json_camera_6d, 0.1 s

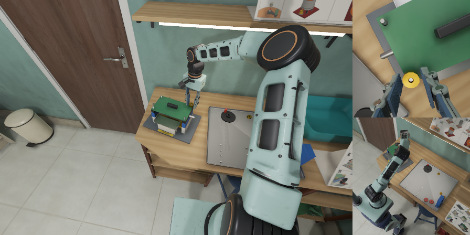R 85 -79 820, 0 65 76, -83 -42 35, 35. Base. Camera 737, 0 -64 -77
{"arm": {"position": [0.085, -0.079, 0.820], "rotation": [-0.550, 0.637, -0.540, -0.835, -0.421, 0.354], "gripper": 0.035}, "base": [0.000, 0.000, 0.000]}

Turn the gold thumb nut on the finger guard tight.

{"arm": {"position": [0.085, -0.079, 0.820], "rotation": [-0.111, 0.759, -0.642, -0.994, -0.084, 0.073], "gripper": 0.035}, "base": [0.000, 0.000, 0.000]}
